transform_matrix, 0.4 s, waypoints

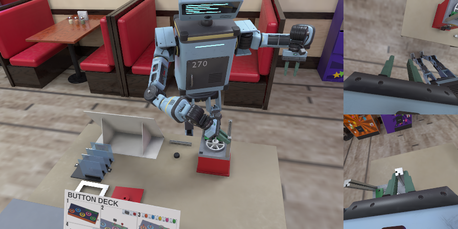R 615 -42 241, 29 71 -64, 93 -37 0, 17. L 379 369 428, 16 -8 -98, -42 -91 0, 36. Base. Camera 1500 -416 1074, -81 10 -58, 16 99 -5
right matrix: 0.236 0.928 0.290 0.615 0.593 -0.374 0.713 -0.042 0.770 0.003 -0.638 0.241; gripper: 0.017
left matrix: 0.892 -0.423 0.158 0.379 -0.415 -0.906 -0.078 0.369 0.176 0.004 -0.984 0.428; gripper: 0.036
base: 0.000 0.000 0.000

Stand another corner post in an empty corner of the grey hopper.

right matrix: 0.239 0.927 0.288 0.614 0.598 -0.374 0.709 -0.042 0.765 0.003 -0.644 0.239; gripper: 0.001
left matrix: 0.892 -0.423 0.158 0.379 -0.416 -0.906 -0.078 0.369 0.176 0.004 -0.984 0.428
